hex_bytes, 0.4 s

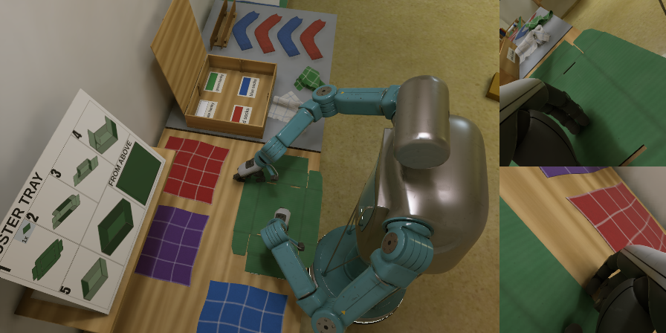R 1 1256 696, 13 99 -1, -99 13 6, 26, tips 17 19 106, 16 75 108, 6 44 75. L 109 1239 499, 0 100 1, -22 1 -98, 57, tips 15 -11 124, 22 -83 125, 4 -83 125. Base. Camera 1256, 0 85 52, 100 0 0

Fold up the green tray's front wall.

7FE7F5828800800800BBD80080080080C80B7FA80080080080180C85380080080067A800800800800800800800800800800800800
